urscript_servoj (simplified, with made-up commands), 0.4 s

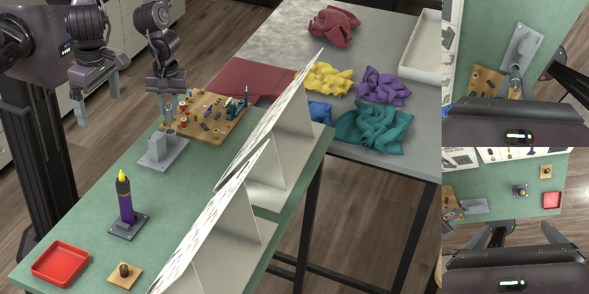R joints 164 36 -146 100 -85 51 128, 442 -289 328, 0 0 -100, 0 -100 0, 110. L joints 121 11 -113 102 -68 27 110, 436 4 130, 0 0 -100, -94 -35 0, 23. Torso joints 750. Base. Camera 1134 -1083 1047, -34 69 -63, 90 44 0
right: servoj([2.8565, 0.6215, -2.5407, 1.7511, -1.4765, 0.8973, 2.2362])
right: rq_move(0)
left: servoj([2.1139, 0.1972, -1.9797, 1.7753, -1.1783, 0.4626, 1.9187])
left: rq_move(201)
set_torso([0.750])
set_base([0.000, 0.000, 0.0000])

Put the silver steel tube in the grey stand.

left: servoj([2.0997, 0.1905, -1.9853, 1.7714, -1.1711, 0.4491, 1.9214])
left: rq_move(223)
set_base([0.000, 0.000, -0.0001])
